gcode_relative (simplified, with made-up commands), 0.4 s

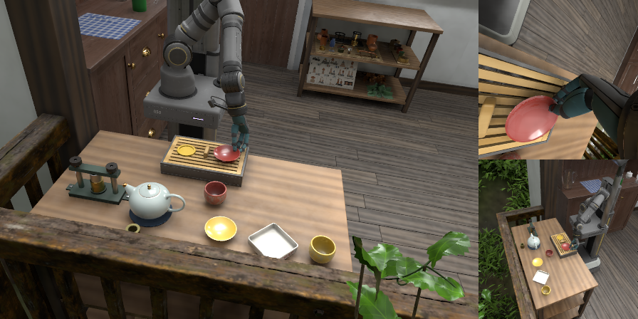R 334 285 66, 70 -4 -72, -58 56 -59, 0, tips 12 33 104, 18 43 105, 3 46 105. Base. Camera 1300 396 768, -79 -8 -61, -17 98 9

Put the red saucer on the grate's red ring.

G91 G1 X-0.4 Y0.6 Z-2.0 A0.0 B0.0 C0.0 S0.1
M100 (thumb) -0.4 1.2 0.1
